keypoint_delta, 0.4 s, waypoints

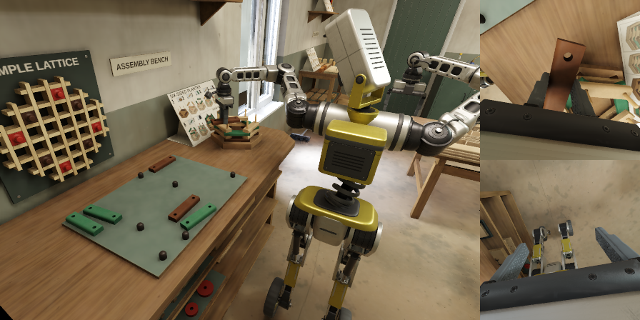R 713 337 1081, 0 100 0, 89 0 -47, 110. L -63 442 1170, 0 100 0, -42 0 91, 35. Base. Camera 632, 2 49 87, 100 -3 0

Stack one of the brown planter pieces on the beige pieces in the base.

R500500500 L581492599523501494480500503 B500500500
